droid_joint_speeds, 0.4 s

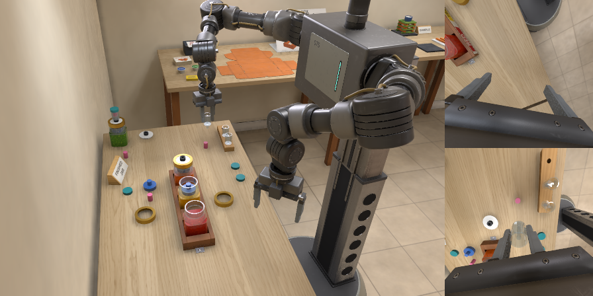R joints 94 49 -112 119 -72 -7 67, 433 -325 1038, 0 0 -100, -100 -3 0, 31. L joints 111 44 -126 125 -64 1 -151, 429 310 1093, 0 0 -100, -68 73 0, 110. Torso joints 907. Base. Camera 838 983 1832, -28 -77 -57, -94 33 1

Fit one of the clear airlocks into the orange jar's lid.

[0.08, -0.61, 0.03, -0.54, 0.02, 0.28, -0.52, 0.76, -0.01, 0.00, 0.00, 0.01, 0.00, -0.02, 0.01, 0.00, 0.006, 0.000, 0.000, 0.000]
